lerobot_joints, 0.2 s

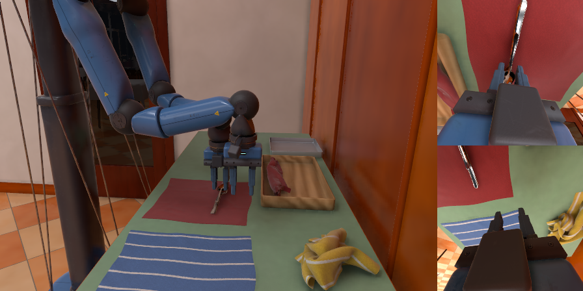R joints 7 16 88 0 -104 -97, 530 -270 112, 0 0 -100, 100 1 0, 36. L joints -41 22 67 0 -89 -54, 450 -105 47, 0 0 -100, -100 8 0, 26. Torso joints 728. Base. Camera 568 -1043 468, -12 95 -29, 99 13 -1
{"right_j1.pos": 6.9, "right_j2.pos": 16.0, "right_j3.pos": 88.2, "right_j4.pos": -0.1, "right_j5.pos": -104.2, "right_j6.pos": -97.4, "right_grip.pos": 38, "left_j1.pos": -41.0, "left_j2.pos": 22.1, "left_j3.pos": 67.4, "left_j4.pos": -0.2, "left_j5.pos": -89.2, "left_j6.pos": -53.7, "left_grip.pos": 28, "t1.pos": 728.5, "forward.pos": 0.0, "left.pos": 0.0, "turn_left.pos": 0.0}

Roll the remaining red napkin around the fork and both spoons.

{"right_j1.pos": 6.5, "right_j2.pos": 15.5, "right_j3.pos": 88.0, "right_j4.pos": -0.1, "right_j5.pos": -103.5, "right_j6.pos": -97.0, "right_grip.pos": 38, "left_j1.pos": -40.9, "left_j2.pos": 21.7, "left_j3.pos": 71.3, "left_j4.pos": -0.2, "left_j5.pos": -92.8, "left_j6.pos": -53.9, "left_grip.pos": 28, "t1.pos": 728.5, "forward.pos": 0.0, "left.pos": -0.1, "turn_left.pos": 0.0}
